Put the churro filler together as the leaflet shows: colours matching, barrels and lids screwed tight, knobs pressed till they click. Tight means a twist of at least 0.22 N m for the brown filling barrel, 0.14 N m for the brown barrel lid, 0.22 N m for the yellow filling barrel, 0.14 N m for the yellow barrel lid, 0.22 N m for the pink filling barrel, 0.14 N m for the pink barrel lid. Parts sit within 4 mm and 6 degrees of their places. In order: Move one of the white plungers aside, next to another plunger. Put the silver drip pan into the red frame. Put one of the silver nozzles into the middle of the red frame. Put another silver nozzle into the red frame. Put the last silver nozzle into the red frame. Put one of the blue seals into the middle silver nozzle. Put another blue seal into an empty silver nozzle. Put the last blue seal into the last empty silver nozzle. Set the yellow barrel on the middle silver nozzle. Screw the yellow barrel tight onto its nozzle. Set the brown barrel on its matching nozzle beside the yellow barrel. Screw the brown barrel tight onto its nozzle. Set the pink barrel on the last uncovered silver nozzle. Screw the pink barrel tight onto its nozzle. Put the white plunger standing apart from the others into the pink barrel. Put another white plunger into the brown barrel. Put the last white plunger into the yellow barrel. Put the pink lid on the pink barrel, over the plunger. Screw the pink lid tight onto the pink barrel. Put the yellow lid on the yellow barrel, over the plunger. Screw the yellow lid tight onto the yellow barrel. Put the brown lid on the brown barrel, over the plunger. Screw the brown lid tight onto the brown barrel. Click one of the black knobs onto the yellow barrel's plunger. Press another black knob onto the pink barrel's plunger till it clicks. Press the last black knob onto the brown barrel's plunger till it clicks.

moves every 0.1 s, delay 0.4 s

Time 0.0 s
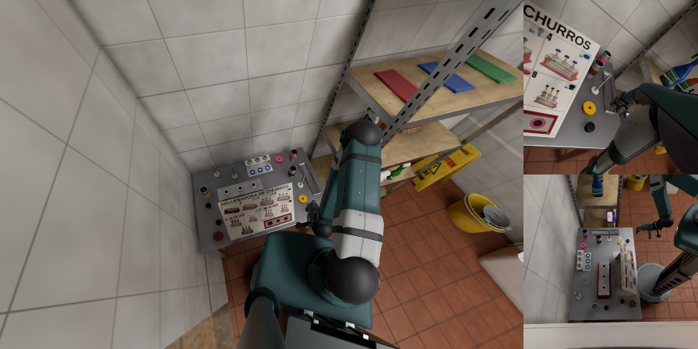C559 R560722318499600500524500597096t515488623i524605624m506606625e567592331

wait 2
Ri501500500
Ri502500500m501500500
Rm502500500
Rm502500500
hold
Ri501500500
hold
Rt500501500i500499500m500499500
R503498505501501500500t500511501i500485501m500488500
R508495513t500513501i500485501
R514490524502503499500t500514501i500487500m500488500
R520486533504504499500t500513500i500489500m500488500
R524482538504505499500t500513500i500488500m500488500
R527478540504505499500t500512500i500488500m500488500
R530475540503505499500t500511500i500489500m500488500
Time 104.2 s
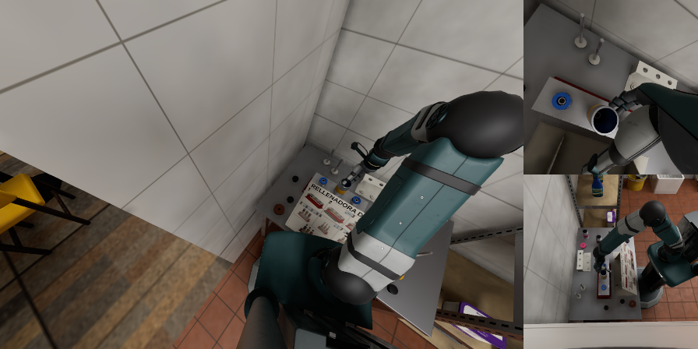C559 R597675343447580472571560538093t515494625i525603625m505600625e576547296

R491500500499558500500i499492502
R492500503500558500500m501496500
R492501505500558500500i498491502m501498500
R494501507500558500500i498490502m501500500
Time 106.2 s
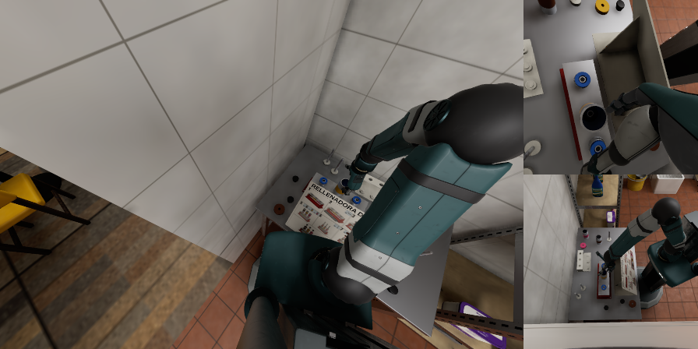C559 R595672345498580560503560420087t515494625i524592627m507600626e568541291

R506500501500443500500
R505500502500442500500
R504500503500442500500
R503500504500443500500
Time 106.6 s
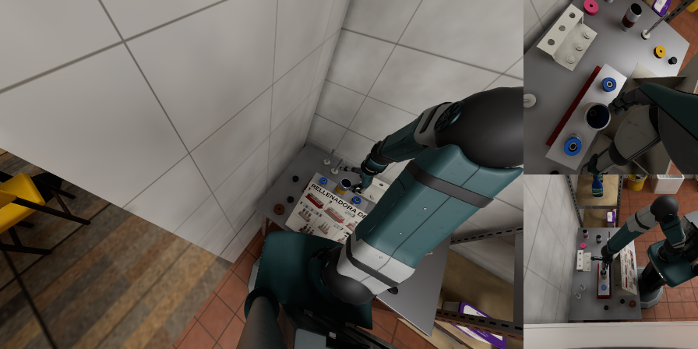C559 R596671344455580540559560446091t515494625i524599626m507600626e571542289

R501500504500443500500
R499500504500443500500
R498500503500442500500
R497500502500442500500
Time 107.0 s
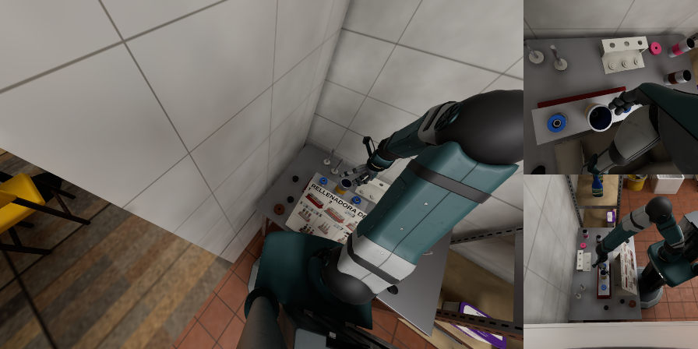C559 R597671343441580488578560515091t515494625i524600625m507600626e575545292

R497500502501443500500
R496500501500443500500
R496500499500443500500
R497500498500443500500
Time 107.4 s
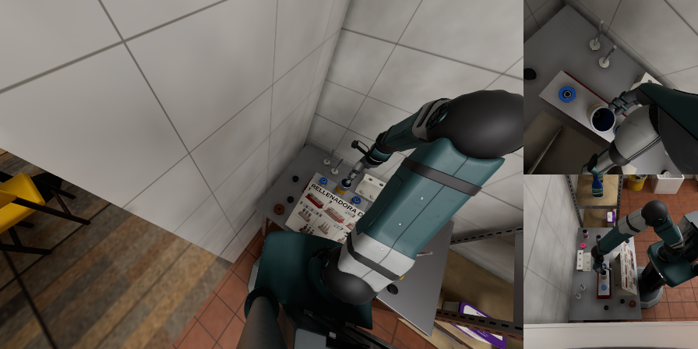C559 R598671343463580452549561563091t515494625i524600625m507600626e575547295

R498499496500443500500
R498500495500443500500
R499500495500443500500
R501500494500442500500
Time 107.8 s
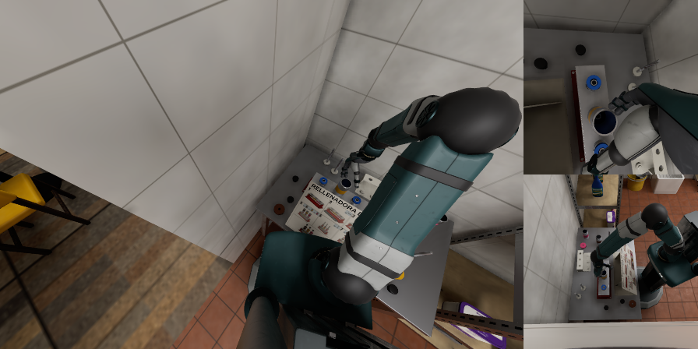C559 R598671342516580442479560577091t515494625i524600625m507600626e572547298

R503499494500442500500
R504499495500443500500
R505500496499443500500
R505502496499443500500
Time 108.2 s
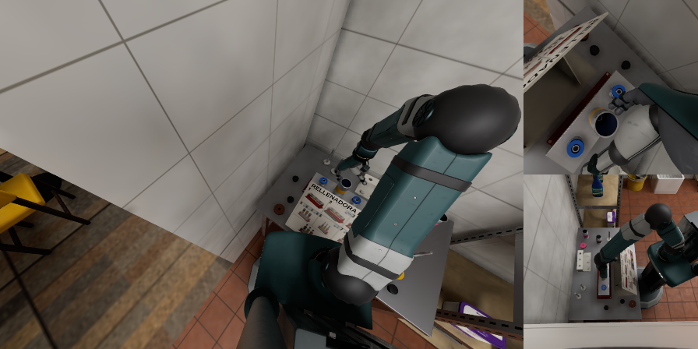C559 R599671341554580472429560537091t515494625i524600625m507600626e569545296

R505504496500444500500
R505506497500452500500
R507508500500462500500
R508509506500478500500
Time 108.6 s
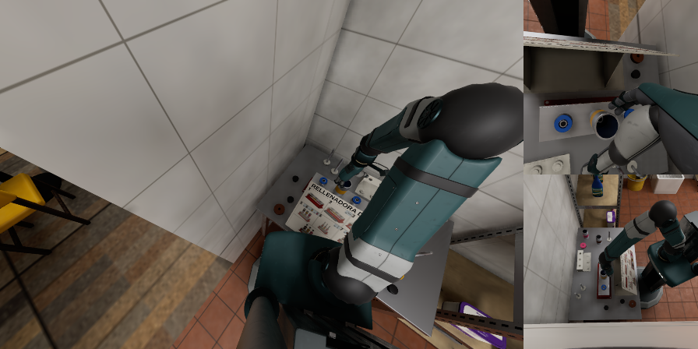C559 R601671341557580520425560473091t515494625i524600625m507600626e568543292

R508509509500495500500
R504505506500514500500
R499502500500530500500
R495500498501544500500
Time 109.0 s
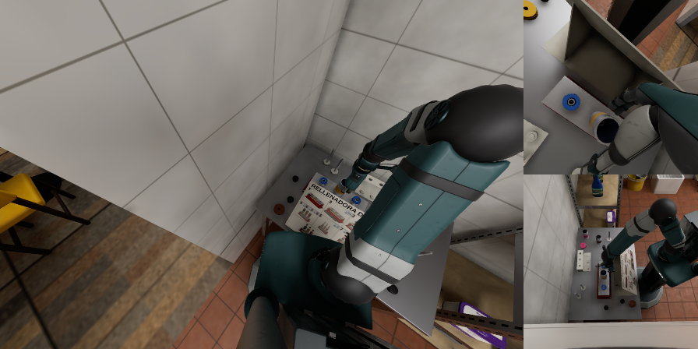C559 R603674343538580547450560438091t515494625i524600625m507600626e570543293

R493500499501554500500m498497500
R492500500500558500500m498496500
R493500501500558500500m497495500
R495500503500559500500
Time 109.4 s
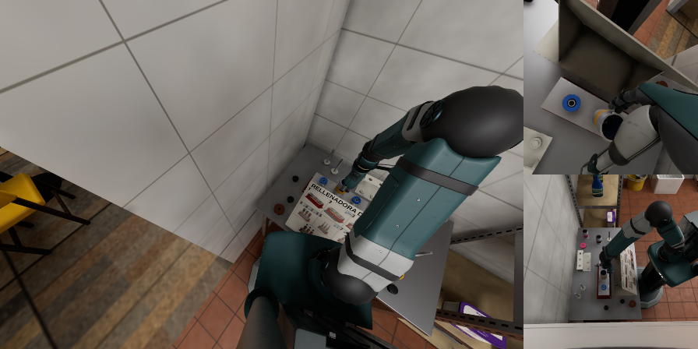C559 R604676343549580535435560453092t515494625i524600625m508602625e571545295

R496500504501559499500m497495501
R497500505501559499500m498494501
R499500504501559500500m498493501
R500500504500559500500m498492501
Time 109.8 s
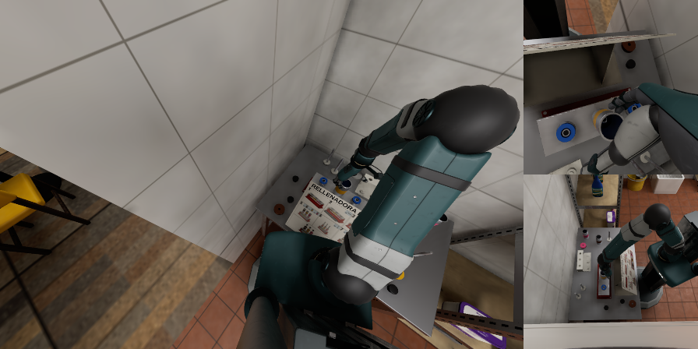C559 R601676340557580482423560522093t515494625i524600625m507603624e571547298

R501500503500559500500m498491501
R501501501500559500500m498490502
R502501500500559500500m499489502
R502500499500559500500i500499500
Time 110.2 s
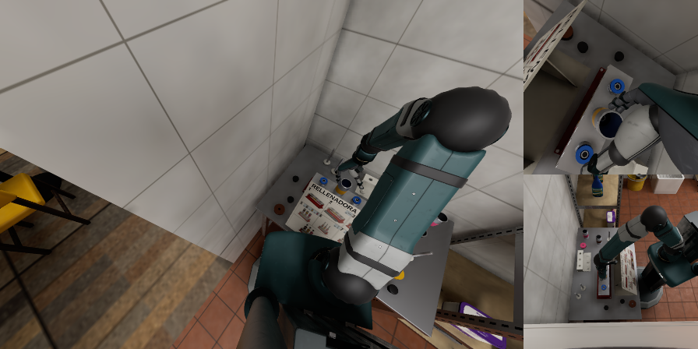C559 R598676341527580446464560571093t515494625i524600625m506604624e573549299

R501501498500559500500m499488501
R499501496500559500500m500488501
R498500496499559501500i500498501
R498500496499559501500i500497501
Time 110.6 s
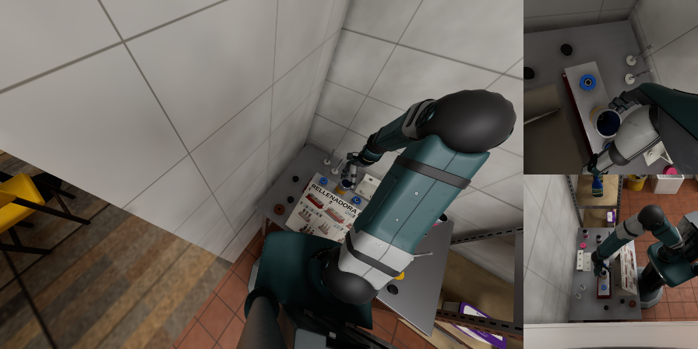C559 R597676342479580444528560575093t515494625i524601625m506603625e575549298

R497501496499558501500i499496501m500488500
R496501496499558501500m500487500
R495500497499559501500i499495501
R494500498499559501500
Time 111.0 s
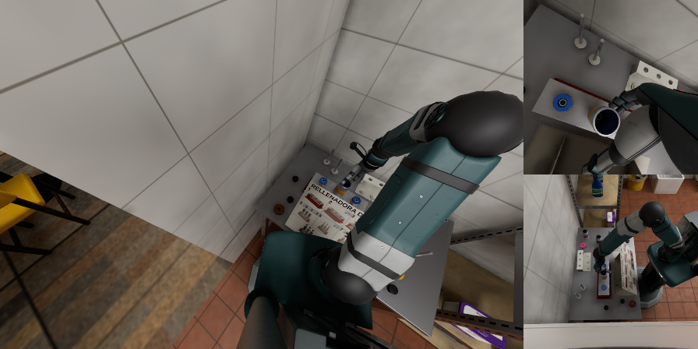C559 R596676343447580473571560537093t515494625i524602625m506602625e575548296

R494501500499558501500i499494501
R494501501499558501500
R493501502500558500500i498493502
R493501504500559500500
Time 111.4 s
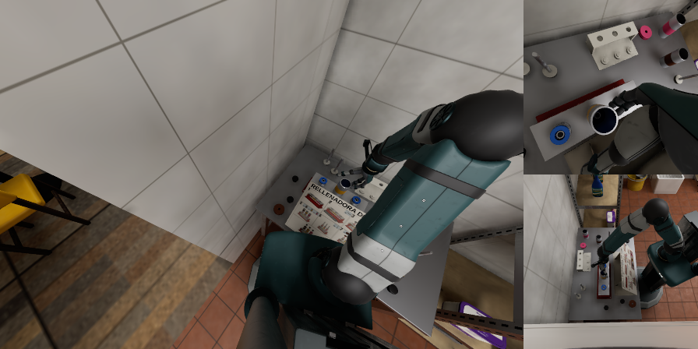C559 R596676345444580521575560474092t515494625i525602625m506599625e574546294

R495500506500557500500i497493502m501494501
R497500507500549500500i498493502
R499500506500539500500i498492501m501498500
R498499499500523500500m501500500
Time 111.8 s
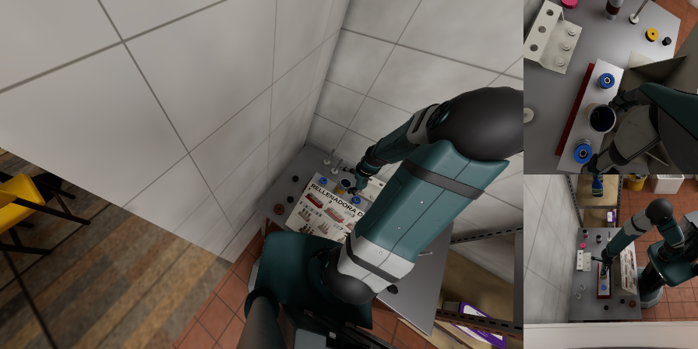C559 R596676346476580555532560427090t515494625i525602625m506595625e572544293

R498497493500508500500m500502500
R500494492501490500500m500505500
R503493493500476500500i500499501m500506500
R507495496500463500500i501504500
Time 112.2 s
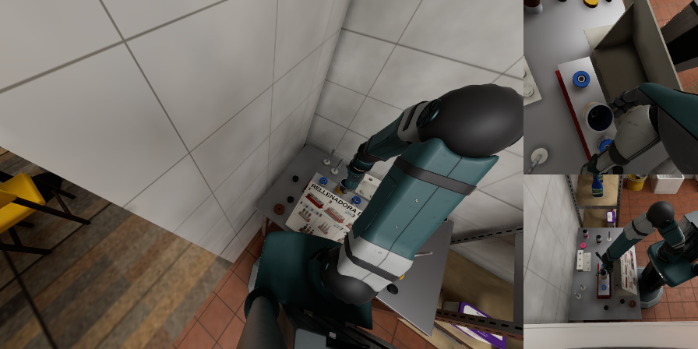C559 R596676347514580558481560422087t515494625i523598626m507592626e569544295

R509498497500455500500i501505499m500503499
R510502500500452500500i501504499
R509506501500456500500
R505506501500472500500
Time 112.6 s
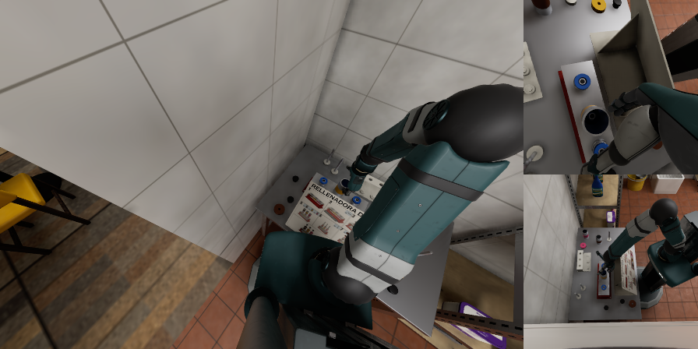C559 R596674345502580560498560420088t515494625i522595627m507598626e569542292

R502502501
hold
hold
R500516500500496500500
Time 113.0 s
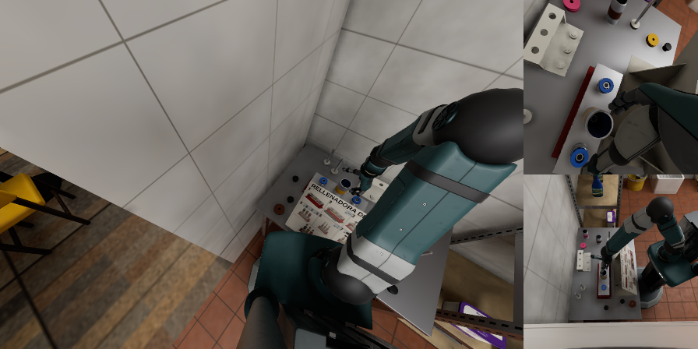C559 R599675344465580549545560434091t515494625i523599626m507600625e573544291

R501531501500493500500
R501535501500494500500
R501529500
R500517499
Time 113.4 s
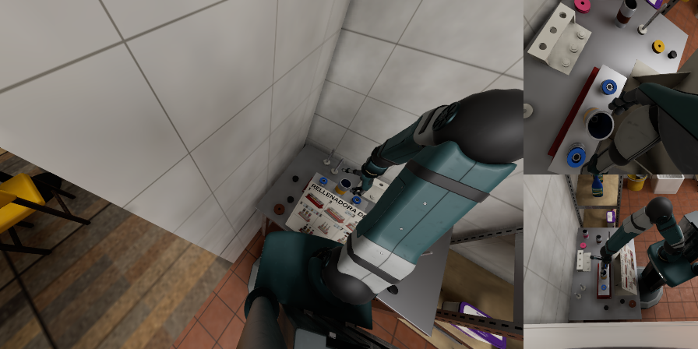C559 R599676344464580548548560436091t515494625i523599626m507600625e574544292

hold
hold
hold
Rt500504500i500496500m500494500
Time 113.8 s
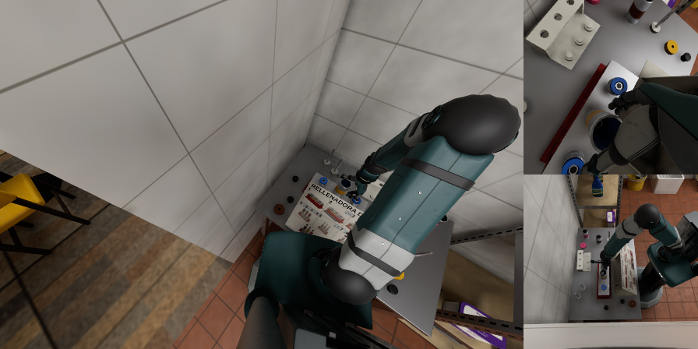C559 R599689344460580545552560440091t515494625i523599626m507600625e579551299

hold
Rt500504500i500496500m500494501
Rt500504500i500496500m500494501
Rt500504500i500496500m500495500
Rt500504500i500496500m500495500
Rt500503500i500496500m500495500
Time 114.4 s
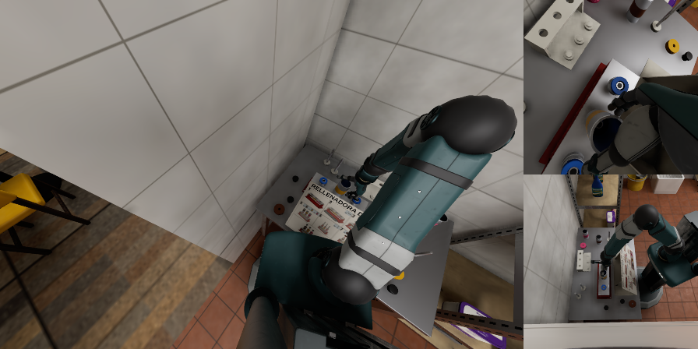C559 R599689344460580545552560440084t515497625i523596626m507595625e579552300

Rt500503500i500496500m500495500
Rt500503500i500496500m499500500
Rt500503500i500501500m500501500
Rt500503500
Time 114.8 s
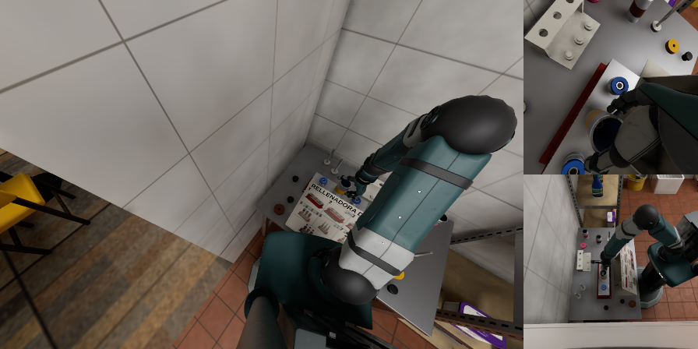C559 R599689344460580545552560440070t516504625i523590626m507588626e579552300

Rt500503500
Rt500503500
Ri500499500m500498500
Rt500510500i500495500m500494499
Rt500518498i500491500m500490498
R499500500500505500500t501520498i500490500m500489498
R499500499500513500500t501521498i499489500m500487498
R498500499500521500500i499489500m499486498
R497500498500528500500
R497500498500532500500t505520498
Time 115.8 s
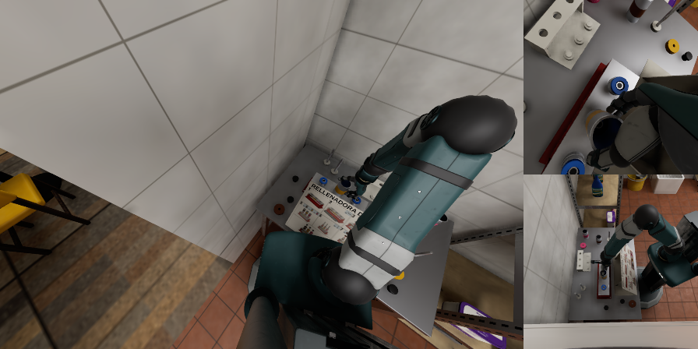C559 R599689344461580545552560439064t515509624i524589625m507588625e579552300

R497501499500534500500
R497501499500534500500t509521498
R497500499500534500500
R498500500500531500500t512521498i497491500
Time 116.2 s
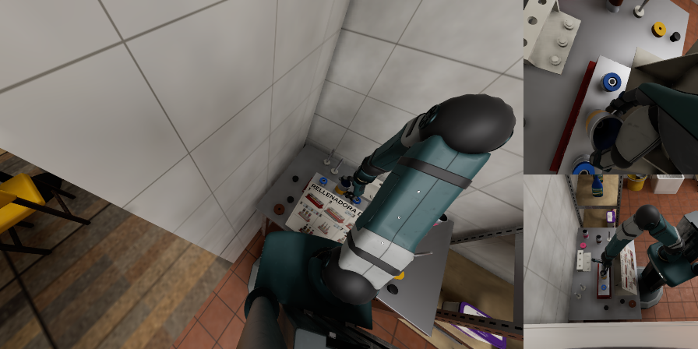C559 R599689344477580556530560426063t511510624i525587626m507587625e577551300

R499501500501527500500t514521498m499490499
R502501500501519499500t516521498
R503501500t519521498
hold
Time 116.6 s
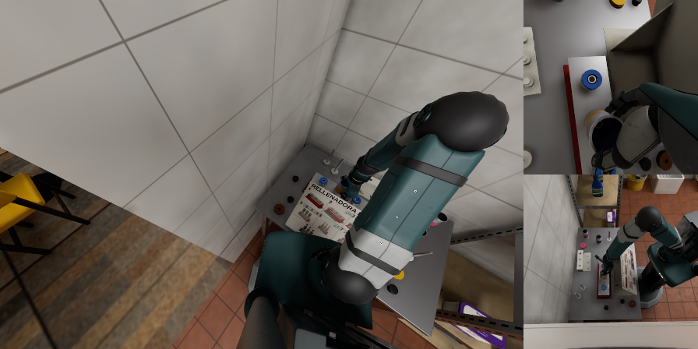C559 R598689344504580559494559420060t508510624i525586626m506584625e575551301

R505501499501502500500t521520498i497491499
hold
R505500499t511510500i498496500m500497500
R504497499t500501500i500500501m501500500
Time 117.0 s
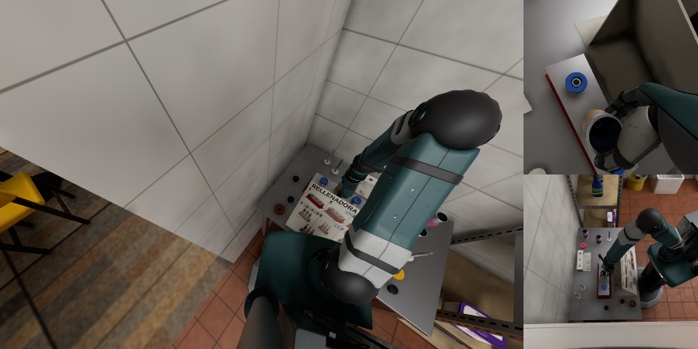C559 R598689344516580557478559423058t506511623i525585626m505582625e575551302

R504489499t500498500i500502500m500502500
R504478499t501495500i500504500m500504500
R503466499t504488501i500510500m500510500
R502457499501499500500t506487501m501514500
R512465494503492498500t507491500m501510500
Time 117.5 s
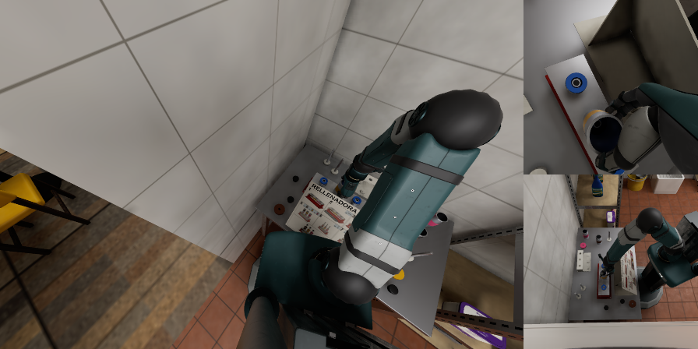C559 R598688344517580557477559423060t504511623i525587626m505584625e574551301

R531488483505482496500t506497500m501503500
R545507475506475493500t504499500
R550514472505472491500
R550514471504472489500t502500500i499500499
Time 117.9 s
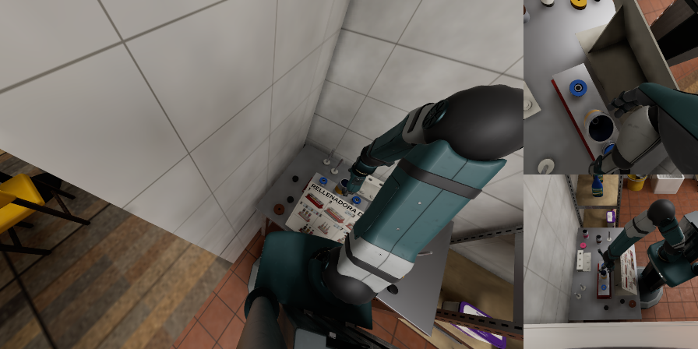C559 R600673343516579560481562424085t510498624i525597626m506597625e570542290

R551513471502471487500
R551513471500471486500
R551513471498470485500
R551513471496470484500
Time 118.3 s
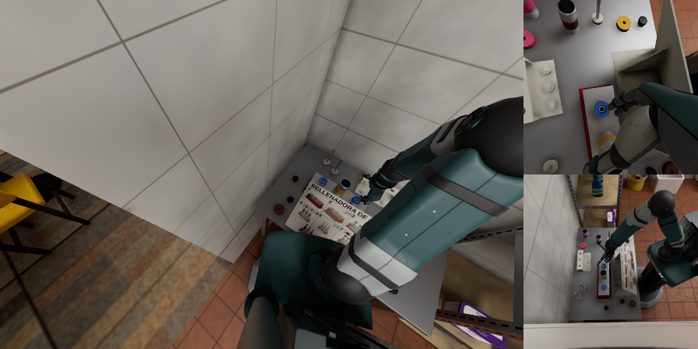C559 R616676334502574567511567427085t514497624i525597626m506597625e576542286

R551513471494469483500
R550513472492469483500
R549513473490468483500
R547514474488469483500
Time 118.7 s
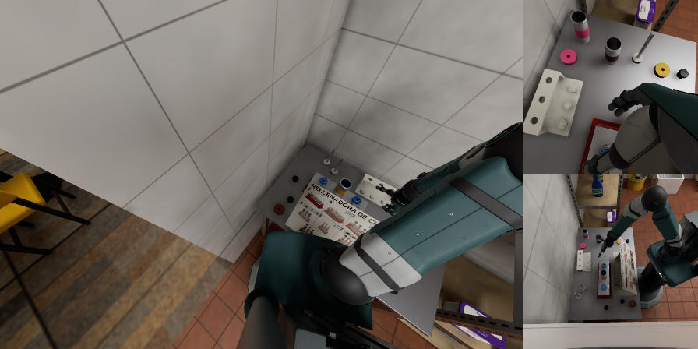C559 R638681322486576563558558443085t515497624i524597625m506597625e592547281

R544516475488470483500
R541518477487472484500
R539518479486473485500
R537518480485474485500
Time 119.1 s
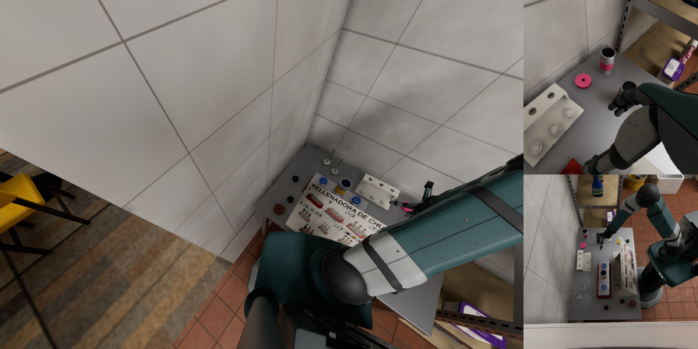C559 R655686312481586547586538466085t515497624i524597625m506597625e600552277

R536519480485475485500
R531517483486478487500
R524513487488483490500
R515508491492489494500
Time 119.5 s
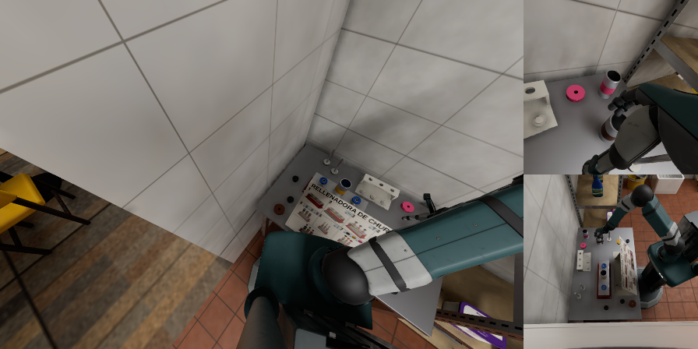C559 R673694302488597519599512503085t515497624i524597625m506597625e612563273

R507504495496495497500
hold
hold
hold
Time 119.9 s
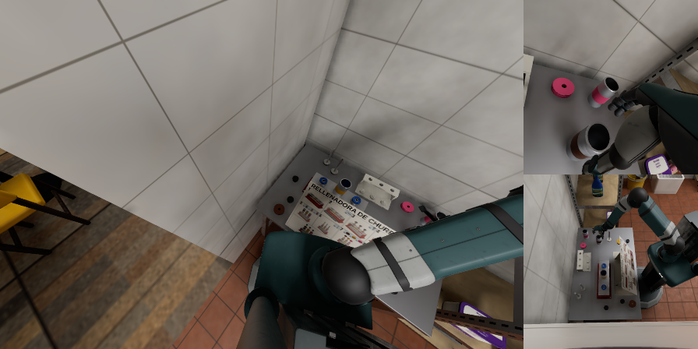C559 R683700296498600502597501526085t515497624i524597625m506597625e617569272

R500506500
R499513500
R499519500
R500520500
R500519500
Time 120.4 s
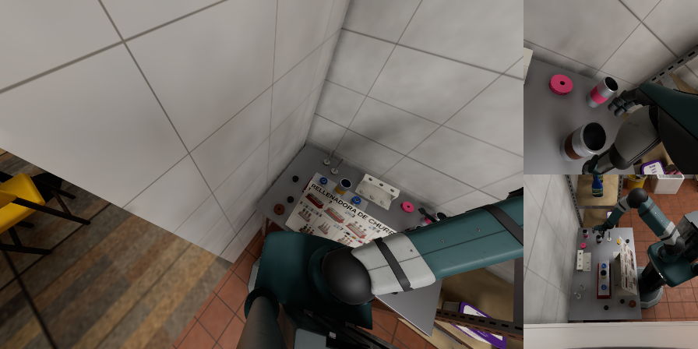C559 R684701295500600500596500528085t515497624i524597625m506597625e618571272

R500516500
R500509500
R500503500
hold
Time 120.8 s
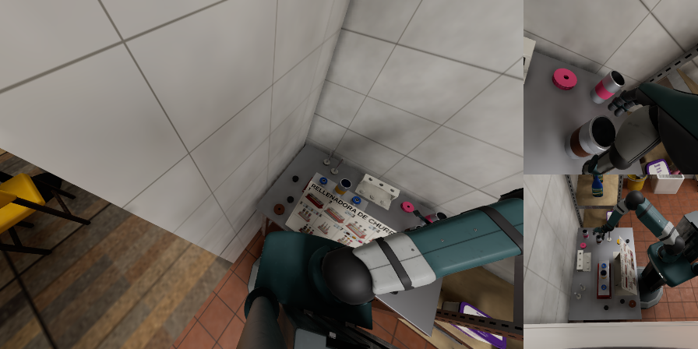C559 R684708295500600500596501528085t515497624i524597625m506597625e621575273

hold
Rt500506500i500493500m500495500
hold
Rt500506500i500493500m500495500
Rt500506500i500493500m500495500
Rt500506500i500493500m500495500
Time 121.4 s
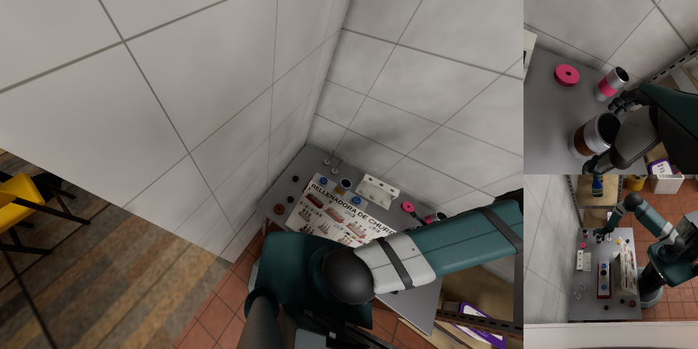C559 R684712295500600500596500528085t515497624i524597625m506597625e623579273

Rt500506500i500493500m500495500
Rt500505500i500494500m500495500
Rt500505500i500494500m500495500
Rt500505500i500495500m500495500
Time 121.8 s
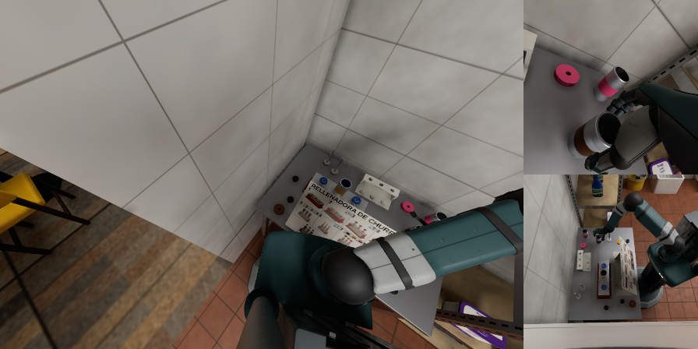C559 R684712295500600500596500528070t515504624i524588625m506591625e622579273

Rt500504500i500500501m500495500
Rt500504500m500495500
Rt500504500i500501500m500495500
Rt500504500m500495500
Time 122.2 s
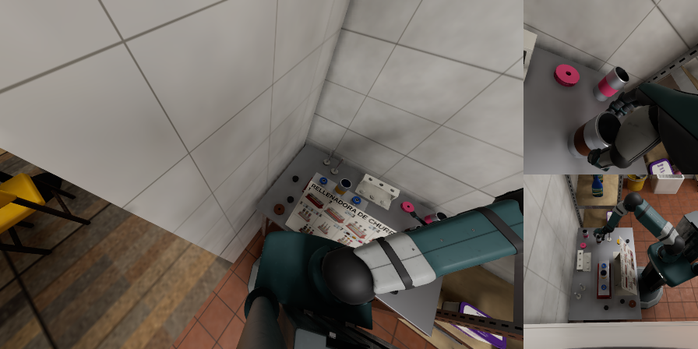C559 R684712295500600500596500528056t515511624i524580625m506584625e622579273

Rt500503500i500498500m500499500
Rt501512498i500493499m500495498
Rt501521496i499489498m500491497
R499495500t502523495i499488498m500489497
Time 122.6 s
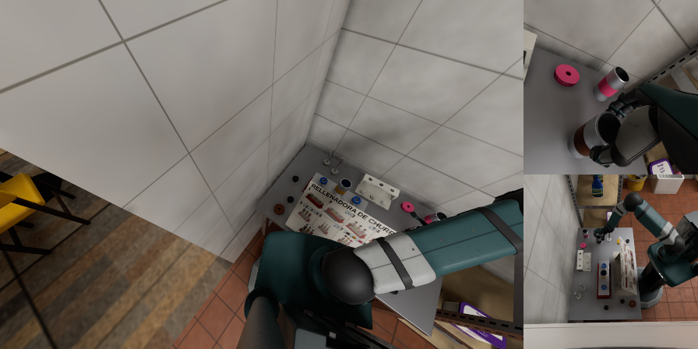C559 R684712295500600500596500528047t515517624i524579625m506578625e622579273

R499485501t502523495i499487498m500488497
R497473502t502523495
R492463505500498499500
R485458509500497500500t502524495
R479455513500496500500
R475454515500496500500
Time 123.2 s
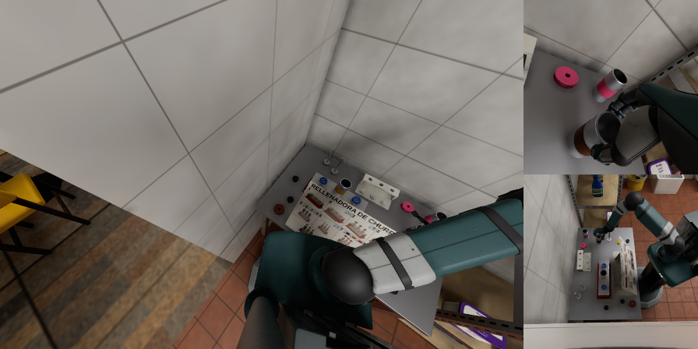C559 R683706295500600500596500528045t515517624i524578625m506577625e620574273

R474453517500495500500
R473454517500495501500m500493498
R473454517500495501500
R473454517500494501500t503524494i498483497m500494499
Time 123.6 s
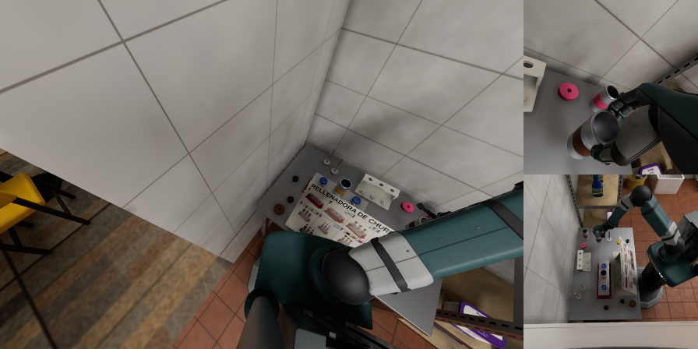C559 R677691299501600500595499532044t515518624i525578625m506575624e612563273

R472454518500494500500
R470457520500493500500
R466462522500492501500
R462468525500491501500
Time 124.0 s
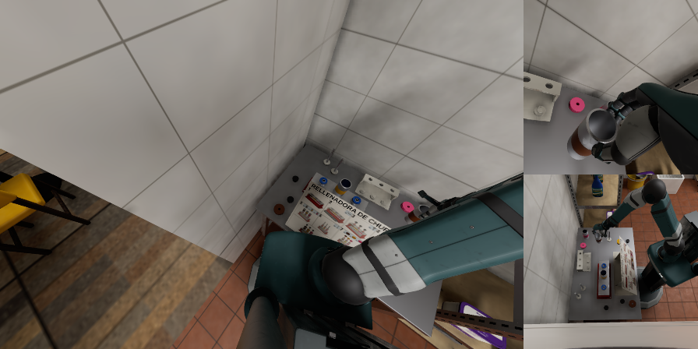C559 R665670306500600500592500540041t514520624i525578625m506572624e593545271

R458474527500490501500
R455482529500489501500
R453489530500488501500
R452494531500487501500
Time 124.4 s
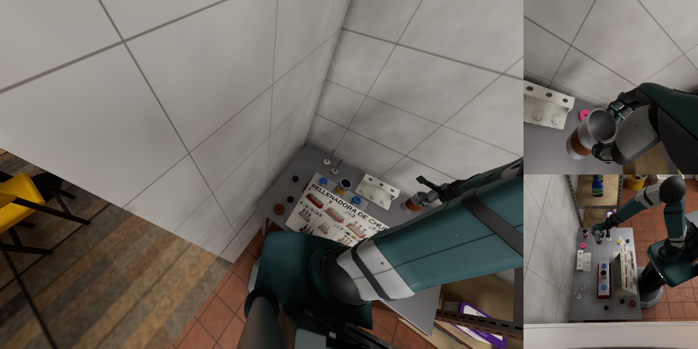C559 R652654314501600500587500550041t514520624i525578625m506572624e577536268

R451497532500487500500
R450499532501486500500
R450500532501486501500
R450500532500486501500t504524494m500494499
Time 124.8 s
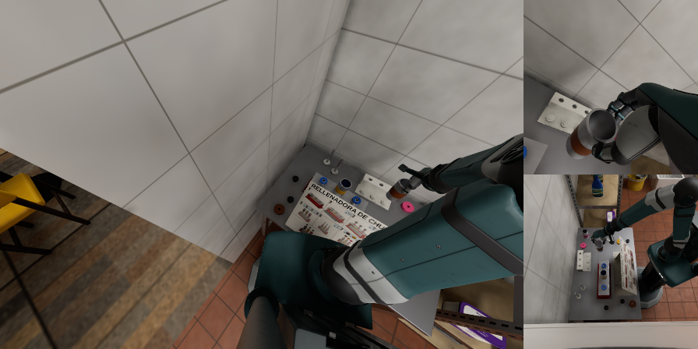C559 R636649324500600499578500562041t514520624i525578625m506572624e568533266

R450499532500486501500
R449500532501485501500
R449501532501485501500
R451507530500486501500
